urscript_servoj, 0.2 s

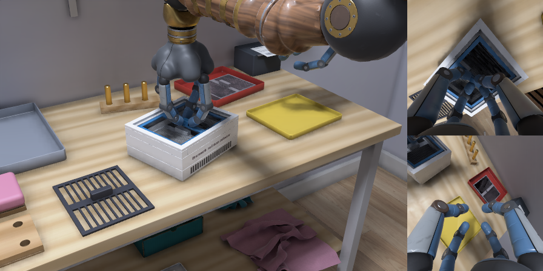R joints 11 -25 -11 118 1 -52 88, 538 -192 180, 66 7 -75, 1 -100 -8, 50, tips 0 -34 179, 35 0 179, 0 35 179, -34 0 179. L joints 9 14 -26 78 7 -89 106, 637 118 92, 3 -3 -100, -2 -100 3, 6, tips 0 12 178, 27 0 178, 0 -13 178, -26 1 177. Torso joints 606. Base. Camera 59 787 544, 53 -69 -49, -79 -62 0
servoj([0.1899, -0.4291, -0.1908, 2.0524, 0.0222, -0.9082, 1.5414]) # right
rq_move(190) # right
set_thumb([0.000, -0.034, 0.179]) # right
set_index([0.035, 0.000, 0.179]) # right
set_middle([0.000, 0.035, 0.179]) # right
set_ring([-0.034, 0.000, 0.179]) # right
servoj([0.1489, 0.2502, -0.4576, 1.3646, 0.1286, -1.5462, 1.8506]) # left
rq_move(248) # left
set_thumb([0.000, 0.012, 0.178]) # left
set_index([0.027, 0.000, 0.178]) # left
set_middle([0.000, -0.013, 0.178]) # left
set_ring([-0.026, 0.001, 0.177]) # left
set_torso([0.606])
set_base([0.000, 0.000, 0.0000])

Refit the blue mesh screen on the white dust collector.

servoj([0.1898, -0.4297, -0.1908, 2.0539, 0.0222, -0.9090, 1.5412]) # right
servoj([0.1570, 0.2835, -0.5019, 1.3059, 0.1409, -1.5461, 1.8789]) # left
rq_move(255) # left
set_thumb([0.004, -0.005, 0.167]) # left
set_index([-0.001, -0.001, 0.162]) # left
set_middle([0.002, 0.014, 0.158]) # left
set_ring([-0.003, 0.000, 0.165]) # left
set_base([0.000, 0.000, 0.0003])
